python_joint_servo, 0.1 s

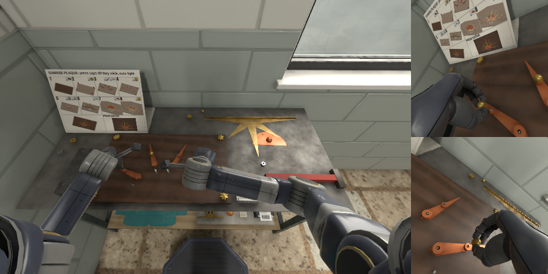R joints 12 38 -86 99 -1 -97 82, 418 21 76, 4 -1 -100, 99 -14 4, 7, tips 15 37 123, 24 60 124, 6 58 124, -10 43 56, -22 42 51. L joints 95 37 -105 113 4 -78 57, 422 341 77, 3 2 -100, -80 -60 -4, 7, tips 15 -37 123, 23 -60 125, 6 -58 124, -10 -43 56, -22 -41 51. Torso joints 627. Base. Head 0 53. Camera 107 2 680, 60 0 -80, 0 -100 0
right.servo_j([0.210, 0.672, -1.495, 1.736, -0.012, -1.690, 1.440])
right.gripper.move(0.007)
right.move_thumb(0.015, 0.037, 0.123)
right.move_index(0.024, 0.060, 0.124)
right.move_middle(0.006, 0.058, 0.124)
right.move_ring(-0.010, 0.043, 0.056)
right.move_little(-0.022, 0.042, 0.051)
left.servo_j([1.660, 0.648, -1.825, 1.980, 0.062, -1.369, 1.001])
left.gripper.move(0.007)
left.move_thumb(0.015, -0.037, 0.123)
left.move_index(0.023, -0.060, 0.125)
left.move_middle(0.006, -0.058, 0.124)
left.move_ring(-0.010, -0.043, 0.056)
left.move_little(-0.022, -0.041, 0.051)
torso.move(0.627)
base.move(0.000, 0.000, 0.000)
head.move(0.001, 0.920)

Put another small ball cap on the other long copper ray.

right.servo_j([0.250, 0.655, -1.479, 1.738, 0.031, -1.646, 1.418])
right.gripper.move(0.000)
right.move_thumb(0.016, 0.051, 0.118)
right.move_index(0.023, 0.052, 0.122)
right.move_middle(0.006, 0.052, 0.121)
right.move_little(-0.021, 0.041, 0.052)
left.servo_j([1.669, 0.644, -1.841, 1.976, 0.054, -1.361, 1.006])
left.gripper.move(0.000)
left.move_thumb(0.016, -0.051, 0.118)
left.move_index(0.022, -0.052, 0.122)
left.move_middle(0.006, -0.052, 0.121)
left.move_little(-0.021, -0.041, 0.051)
